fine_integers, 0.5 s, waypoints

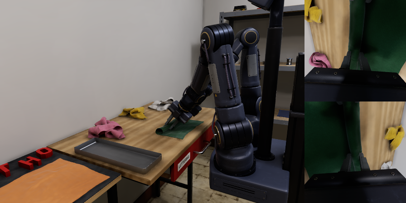R 403 -80 831, 62 0 -79, 79 -1 62, 22. L 403 49 830, 61 0 -79, -79 0 -61, 22. Base. Camera -106 1013 1219, 52 -82 -24, -85 -53 -3
40338,-8041,83112,18417,18316,6374,2184,40274,4901,82982,-18377,18475,-6333,2229,0,0,0

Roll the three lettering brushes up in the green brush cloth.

40765,-8066,84749,19666,19543,4687,1988,40699,4869,84703,-19614,19646,-4703,2041,-7,19,2
